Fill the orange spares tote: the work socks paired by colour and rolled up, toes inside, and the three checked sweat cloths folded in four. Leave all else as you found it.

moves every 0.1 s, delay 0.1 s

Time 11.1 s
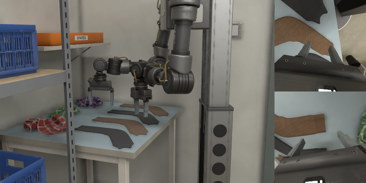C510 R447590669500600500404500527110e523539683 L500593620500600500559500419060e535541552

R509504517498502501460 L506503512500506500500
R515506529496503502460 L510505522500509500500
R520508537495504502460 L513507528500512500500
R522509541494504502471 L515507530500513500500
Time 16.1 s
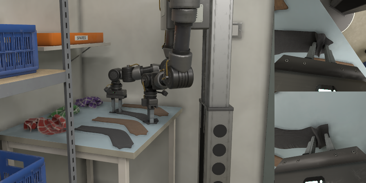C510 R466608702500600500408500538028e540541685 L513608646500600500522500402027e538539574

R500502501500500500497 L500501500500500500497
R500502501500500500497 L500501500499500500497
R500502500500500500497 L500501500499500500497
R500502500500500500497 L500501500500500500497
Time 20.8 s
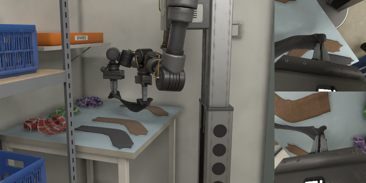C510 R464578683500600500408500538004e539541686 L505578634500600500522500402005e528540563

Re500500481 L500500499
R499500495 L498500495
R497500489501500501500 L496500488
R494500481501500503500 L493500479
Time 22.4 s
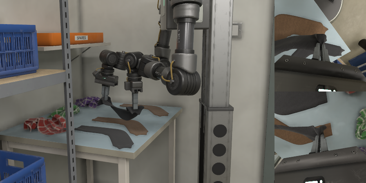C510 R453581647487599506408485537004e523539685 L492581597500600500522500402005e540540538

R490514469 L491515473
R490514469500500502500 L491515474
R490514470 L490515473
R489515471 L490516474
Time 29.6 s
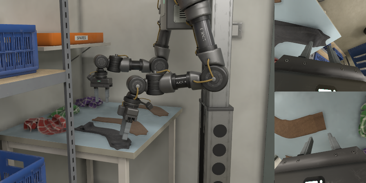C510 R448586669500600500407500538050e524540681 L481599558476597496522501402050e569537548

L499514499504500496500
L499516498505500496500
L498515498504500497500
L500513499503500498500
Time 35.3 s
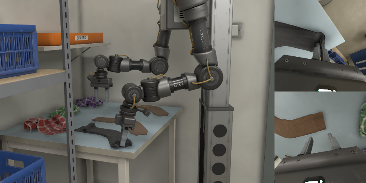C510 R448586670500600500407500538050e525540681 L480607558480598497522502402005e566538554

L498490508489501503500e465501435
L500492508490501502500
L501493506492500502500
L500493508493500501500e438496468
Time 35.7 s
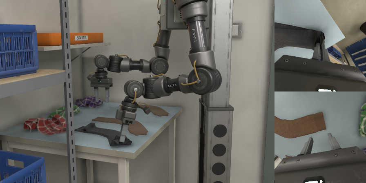C510 R448586669500600500407500538050e525540681 L479603560476596484520489403005e550538532

L501494506493500501500e427492473
L498494512495501501500e417486477
L499495509495501501500e416479481
L500495498493500501500e424474484
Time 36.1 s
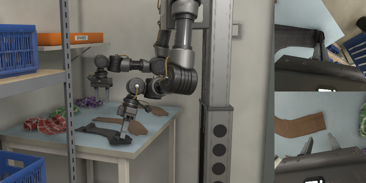C510 R448586669500600500407500538050e525540681 L479601563473593477520482404005e529535524

L501495492493499500500e448478490
L501496495496499500500e471487496
hold
hold
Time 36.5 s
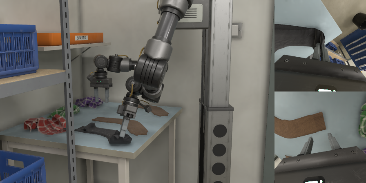C510 R448587669500600500407500538050e525539681 L479600561472591469521474406005e507527519

hold
hold
L500501504497500499500
L499500506493500498500
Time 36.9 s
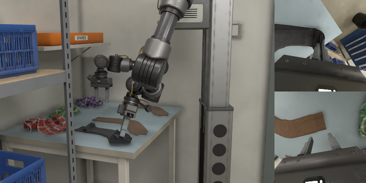C510 R448586669500600500407500538050e525540681 L479599561472591469521474406005e505527520

L498500508489500497500e473495520
L497500509486500497500e479498523
L498500510484500496500e486501526
L498499511484500496500e491504529
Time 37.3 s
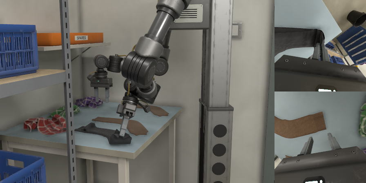C510 R448587670500600500407500538050e525540681 L478600565475586455520459411005e495525529

L498501511484500496500e498507530
L497504512484500497500e505510530
L497506512484500497500e514513527
L498507512485500496500e520514524
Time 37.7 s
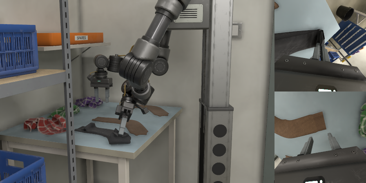C510 R448586669500600500407500538050e525540681 L477601569479575437517439422005e497529541

L498506509488500497500e519512519
L499505507491500498500e516510515
L499503504494501499500e511506510
L500502503496501499500e507504506
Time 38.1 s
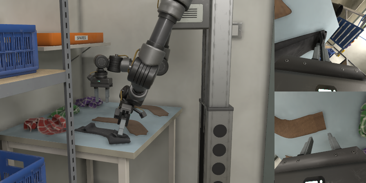C510 R448586670500600500407500538050e525540681 L477603572482564426516427433005e503533547

hold
hold
hold
hold
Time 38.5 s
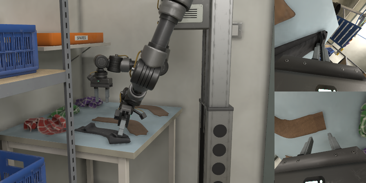C510 R448586669500600500407500538050e525540681 L477603573481563424515426435005e504534548

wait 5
L500499500500500500513e505502499
Le509503498
L500499500
hold
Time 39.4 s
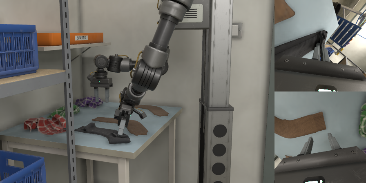C510 R448586669500600500407500538050e525540681 L477603573482563425514426435016e506534547

hold
hold
hold
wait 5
L499496503504500500500
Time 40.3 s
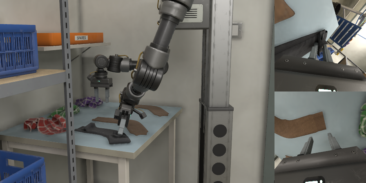C510 R448586669500600500407500538050e525540681 L477603573481563424514426435018e506534547

L499491507507500501500
L499487510512500503500
L499485510515500504500
L499486505518499504500
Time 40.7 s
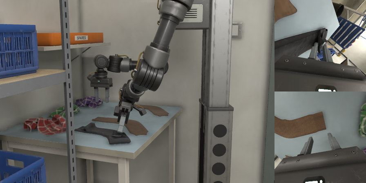C510 R448586670500600500407500538050e525540681 L476599576480571432516434427018e507534541

L500488500518500504500
L501491496518500504500
L501492494517500504500
L501495491518500504500
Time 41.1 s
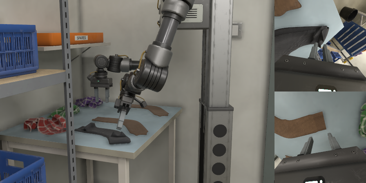C510 R448586669500600500407500538050e525540681 L476595576476584451519455413018e510532528

L502499490517500504500
L503501488518500504500
L503501489518500504500
L503500488518500504500
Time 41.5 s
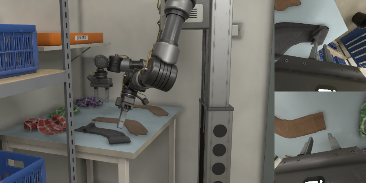C510 R448586670500600500407500538050e525540681 L477594573472591469521475406018e516530517

L503500489518500504500
L502499490518500505500e560498483
L502499489517500505500e568500494
L501499490514500504500e557500501
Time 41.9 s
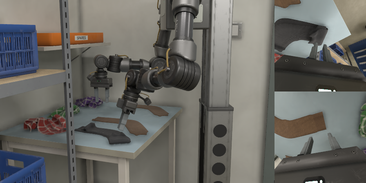C510 R448586669500600500407500538050e525540681 L478594568466594495522503402018e542528507

L501500491510500503500e541499503
L500499494507500502500
L500500496504500501500
hold
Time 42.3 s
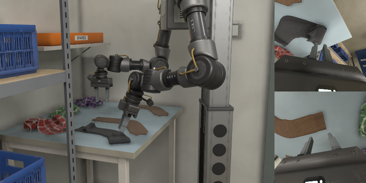C510 R448586669500600500407500538050e525540681 L479594565463593508521517404018e553528508

hold
hold
L501502501503500501516
L501506501506501501500
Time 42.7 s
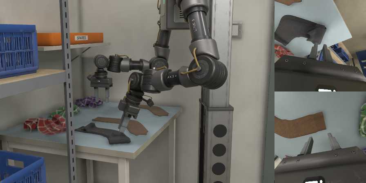C510 R448586669500600500407500538050e525540681 L479594565463592509521518404018e554527507

L502510502510502502500
L503513502513502503500
L503513503515502503500
L502513503515502503500
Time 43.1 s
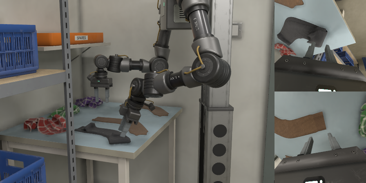C510 R448586669500600500407500538050e525540681 L479599566460588525518534408034e556525504

L498514505510501502500
L495515507
L494512509
L495509506
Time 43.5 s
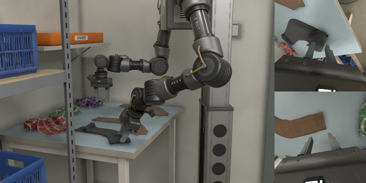C510 R448586669500600500407500538050e525540681 L478604568459585533517543411034e556526506

L497506504
L498504502
hold
hold
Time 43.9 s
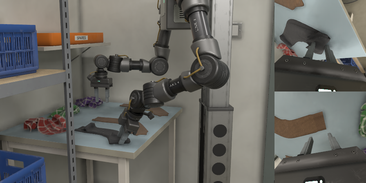C510 R448586669500600500407500538050e525540681 L477606569459585533517542411034e555527508

hold
L499501501500500500497
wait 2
L499501500501500500497
L499500500
